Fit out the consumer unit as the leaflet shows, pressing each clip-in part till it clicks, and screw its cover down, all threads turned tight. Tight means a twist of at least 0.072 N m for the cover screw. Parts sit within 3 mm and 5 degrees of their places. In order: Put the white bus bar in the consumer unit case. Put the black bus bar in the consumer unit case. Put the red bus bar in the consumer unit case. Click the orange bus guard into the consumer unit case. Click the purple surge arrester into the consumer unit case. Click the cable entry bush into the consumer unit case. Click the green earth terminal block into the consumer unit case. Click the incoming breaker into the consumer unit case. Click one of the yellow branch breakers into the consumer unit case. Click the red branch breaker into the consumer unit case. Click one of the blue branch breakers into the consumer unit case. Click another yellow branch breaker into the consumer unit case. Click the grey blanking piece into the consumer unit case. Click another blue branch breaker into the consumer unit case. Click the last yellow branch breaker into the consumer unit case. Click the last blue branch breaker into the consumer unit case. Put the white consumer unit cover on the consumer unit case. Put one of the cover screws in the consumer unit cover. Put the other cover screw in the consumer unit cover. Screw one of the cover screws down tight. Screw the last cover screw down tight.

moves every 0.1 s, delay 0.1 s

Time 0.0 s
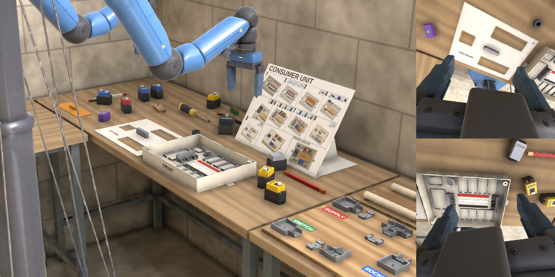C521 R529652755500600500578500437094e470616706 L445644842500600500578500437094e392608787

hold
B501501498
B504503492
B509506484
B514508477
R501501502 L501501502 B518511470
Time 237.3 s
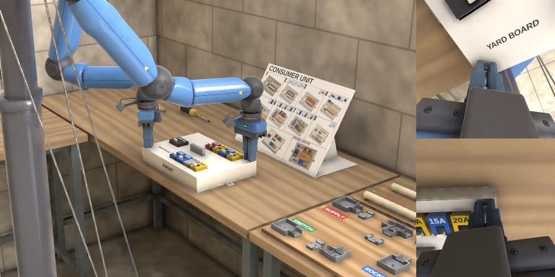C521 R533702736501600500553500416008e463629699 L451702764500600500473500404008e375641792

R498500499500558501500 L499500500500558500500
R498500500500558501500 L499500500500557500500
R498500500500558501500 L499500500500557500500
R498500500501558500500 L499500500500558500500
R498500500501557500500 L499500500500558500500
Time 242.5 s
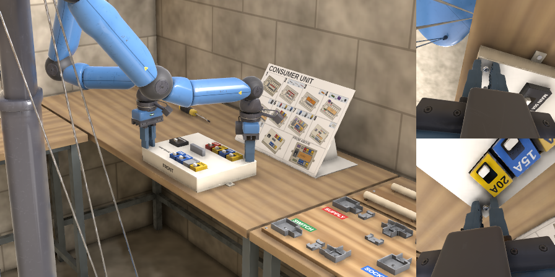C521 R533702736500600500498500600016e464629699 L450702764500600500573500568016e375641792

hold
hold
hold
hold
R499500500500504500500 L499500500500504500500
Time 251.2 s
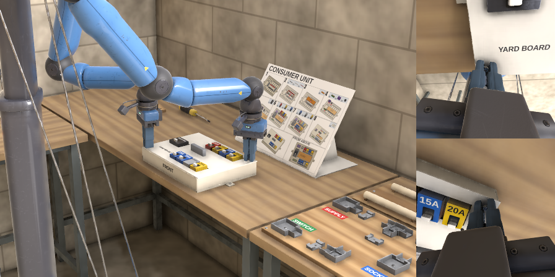C521 R533702736500600500584500446008e464629699 L451702764500600500516500401008e375641792

R499500500500557500500 L499501500500558500500
R499500500500557500500 L499501499500558500500
R498500500500558501500 L499501499500558500500
R498500500500558500500 L499501499500558500500
R498500500500558500500 L499501499500558500500
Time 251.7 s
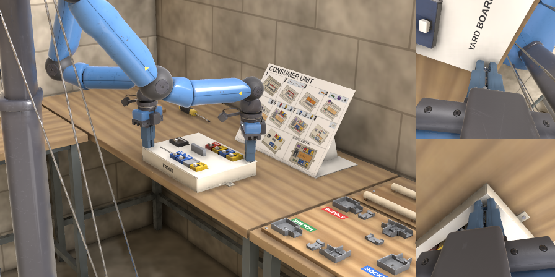C521 R533702736500600500490500401008e464629699 L451702764500600500419500441008e375641792

R498500500500558500500 L499501499500559500500
R499500500500558500500 L499501499500559500500
R499500500501557500500 L499501499500558500500
R499500500501558500500 L499501500500558500500
R499500500500558500500 L499501500500559500500
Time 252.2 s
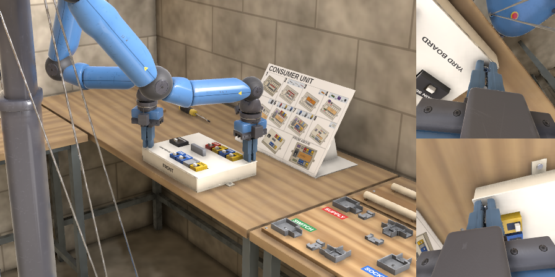C521 R533702736500600500406500465008e463629699 L451702764500600500411500546008e375641792

R499500500500558500500 L499501500500559500500
R499500500500559500500 L499501500500558500500
R499500500500554500500 L500501500500554500500
R499500500500534500500 L500501500500534500500
L500501500500512500500
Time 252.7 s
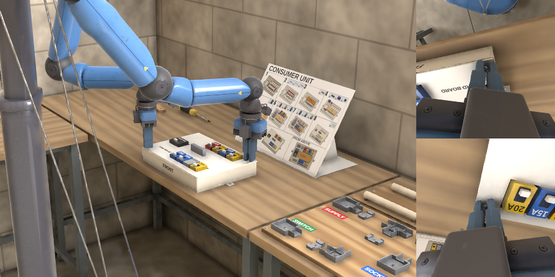C521 R533702736500600500417501556008e463629699 L450702764500600500487500599008e375641792

hold
hold
R499494500500500500532 L500495500500500500532
R499488500 L500489500
R499479500 L500480500
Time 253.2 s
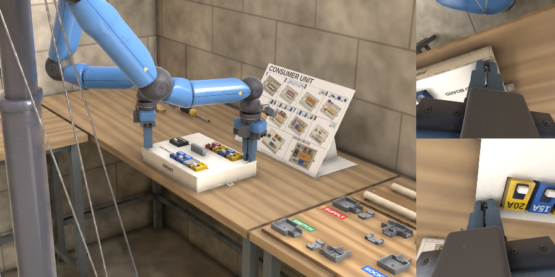C521 R533702736500600500418500557008e463630699 L450702764499600500489500599008e375641792

R499472500 L500473500
R499476500 L497479499
R497495499
R501500500500500501500 L501500500
R503502501
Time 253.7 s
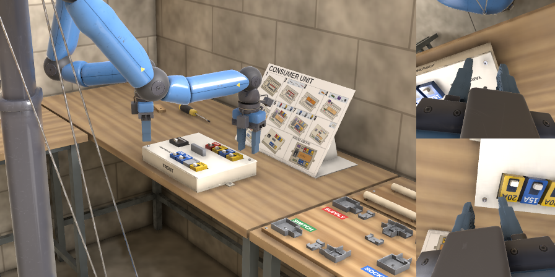C521 R532694736500600500418500557040e462629699 L449695764500600500489500599040e375641792

hold
hold
hold
hold
hold
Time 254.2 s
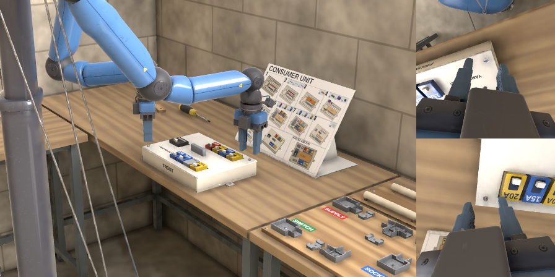C521 R533695736500600500418500557040e463629699 L450695764500600500489500599040e375641792

R501487500500500500540 L501486500500500500540
R501475498500500500540 L501472500500499500540
R501470486500500500540 L500469500500496500540
R501473474500500500540 L499474500500495500540
R501483472500500500540 L500485500500496500540
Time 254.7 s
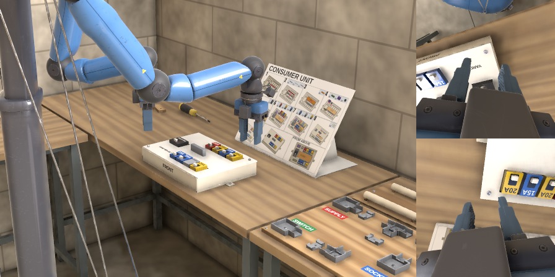C521 R533683730500600500418500557040e461631696 L450683764500600500484500599060e377641791

R501494478500500500540 L500495500500498501534
R501500488500500500540
R501501497500500500539
hold
hold
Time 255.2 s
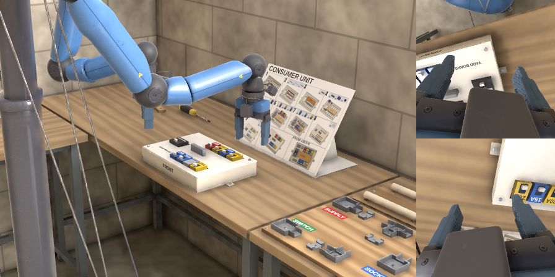C521 R534682724500600500418500557094e460632693 L450681764499600500482500598094e377642791

R500499500
hold
L500500499
hold
R500500500
